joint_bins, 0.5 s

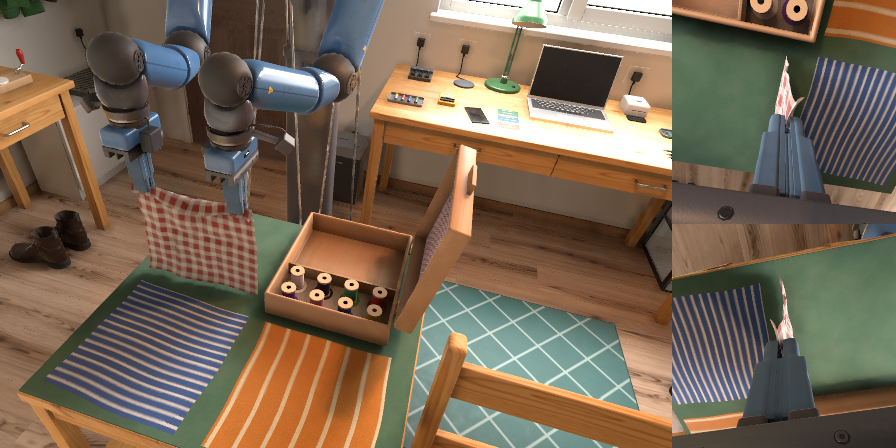R joints -14 28 83 -1 -113 -77, 566 -112 1007, 0 0 -100, -100 -1 0, 2. L joints -14 28 83 1 -112 -75, 564 71 1006, -1 0 -100, 100 1 -1, 2. Torso joints 781. Base. Camera 1122 377 1465, -77 -17 -62, -28 96 8

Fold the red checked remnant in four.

128 128 128 128 128 128 8 128 128 128 128 128 128 8 128 128 128 128
